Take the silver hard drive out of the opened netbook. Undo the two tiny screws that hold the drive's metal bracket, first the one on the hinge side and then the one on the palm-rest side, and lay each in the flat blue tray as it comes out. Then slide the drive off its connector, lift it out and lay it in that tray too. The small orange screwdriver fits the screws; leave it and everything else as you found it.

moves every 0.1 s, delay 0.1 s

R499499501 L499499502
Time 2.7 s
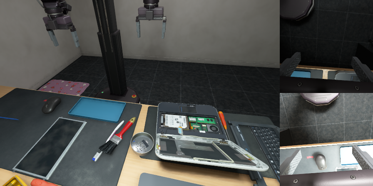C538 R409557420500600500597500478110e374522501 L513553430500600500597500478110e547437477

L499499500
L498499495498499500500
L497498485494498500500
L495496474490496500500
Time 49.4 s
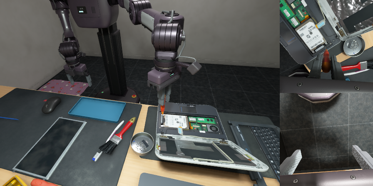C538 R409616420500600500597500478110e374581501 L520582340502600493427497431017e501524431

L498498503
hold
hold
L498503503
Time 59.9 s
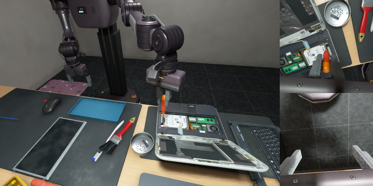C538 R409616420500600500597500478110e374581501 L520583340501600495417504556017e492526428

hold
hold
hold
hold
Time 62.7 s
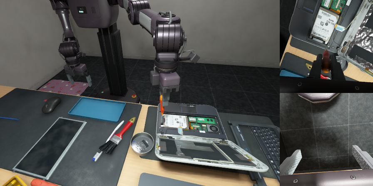C538 R409616420500600500597500478110e374581501 L520582340501600495505495400017e500524430

L499498503500559497500e499499499
L499499504500555497500e500498499
L498499504500534498500e499498498
L498498504500512499500e499498499
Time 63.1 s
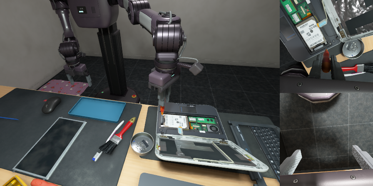C538 R409616420500600500597500478110e374581501 L520582340501600495430497428017e500524430

Le499498499
hold
hold
L499501504
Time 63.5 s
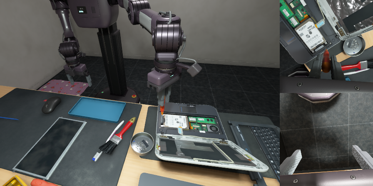C538 R409616420500600500597500478110e374581501 L520582340502600495427498432017e500524430

L499503504
L498504505
L498502505
hold
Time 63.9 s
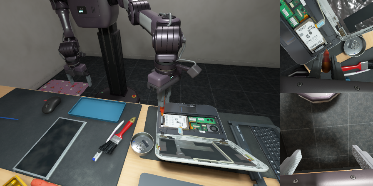C538 R409616420500600500597500478110e374580501 L520583340502600494427497432017e500525430

hold
L498502504501492501500
L498502504501483501500
L498502505500477501500
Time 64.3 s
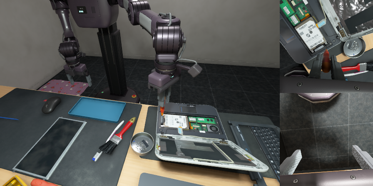C538 R409616420500600500597500478110e374580501 L520583340501600495433497426017e500525430

L498502505500472502500
L498502504500468502500
L497502503500467501500
L497502503500465501500
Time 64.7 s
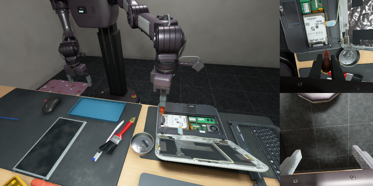C538 R409616420500600500597500478110e374580501 L520583340501600495470495405017e499529431

L498502503500463502500
L498502503499463502500
L498502503499463502500
L498502503499463502500
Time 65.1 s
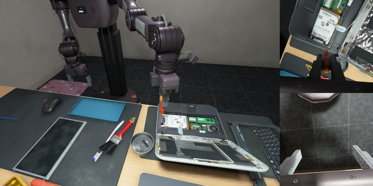C538 R409616420500600500597500478110e374580501 L520583340502600495525494403017e496532431

L498502503500463502500
L498502503500464502500
L498502503500468502500e494490496
L498502503500481501500
